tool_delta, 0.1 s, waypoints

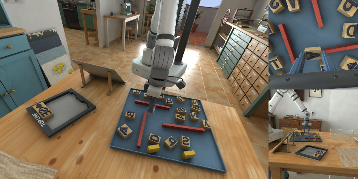R 108 382 406, 0 100 -1, -34 -1 -94, 41. Base. Camera 460, 5 59 80, 100 -8 0

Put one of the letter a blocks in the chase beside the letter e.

R431534495500500499492 B500500500
